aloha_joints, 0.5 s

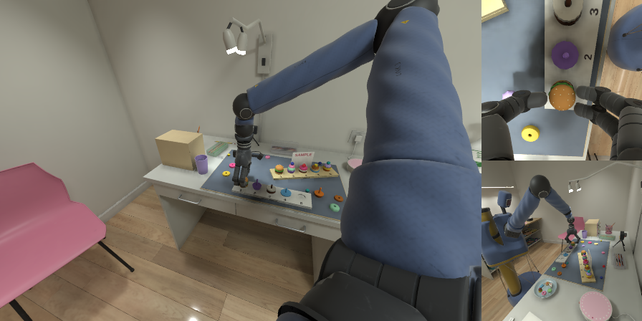R joints -29 131 19 123 -57 20 22, 608 -444 50, 0 0 -100, -57 82 0, 42, tips 0 -34 159, 15 31 161, -15 31 160. Torso joints 445. Base. Head -37 31. Camera 126 -61 534, 68 -52 -52, -60 -80 0
[-0.507, 2.283, 0.332, 2.143, -0.992, 0.352, 0.378, 0.28, 0.000, -0.034, 0.159, 0.015, 0.031, 0.161, -0.015, 0.031, 0.160, 0.445, 0.000, 0.000, 0.000, -0.650, 0.540]

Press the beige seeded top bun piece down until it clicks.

[-0.486, 2.286, 0.333, 2.142, -1.004, 0.373, 0.375, 0.28, 0.000, -0.033, 0.159, 0.015, 0.032, 0.161, -0.015, 0.031, 0.160, 0.445, 0.000, 0.000, 0.000, -0.647, 0.542]
